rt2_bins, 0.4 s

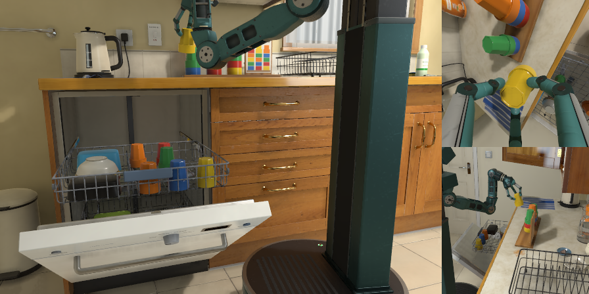R 419 -375 1083, 20 -51 -84, 10 86 -50, 46, tips 0 -30 152, 27 16 152, -28 16 152. Base. Camera 440 983 890, -10 -98 -19, -99 11 -1

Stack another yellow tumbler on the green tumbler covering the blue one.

0 110 58 172 140 118 152 201 128 128 128 128 128 128 128 128 128 128 128 128
